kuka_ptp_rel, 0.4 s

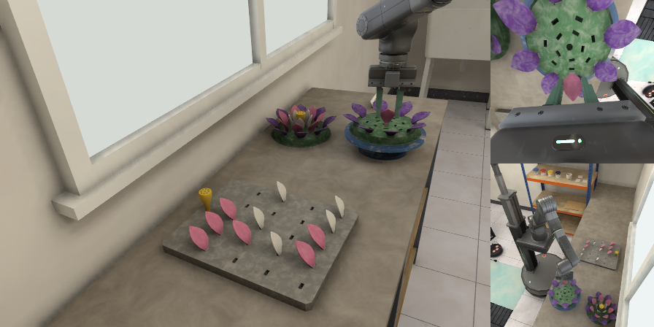R joints 40 48 69 4 68 -145, 458 -406 137, -2 11 -99, -98 -22 0, 35. Torso joints 469. Base. Camera 302 566 547, 46 -73 -50, -87 -49 -8

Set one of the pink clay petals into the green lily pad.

PTP_REL {A1 0.05, A2 0.31, A3 0.17, A4 0.02, A5 -0.47, A6 -0.08}
GRIP(28.8)
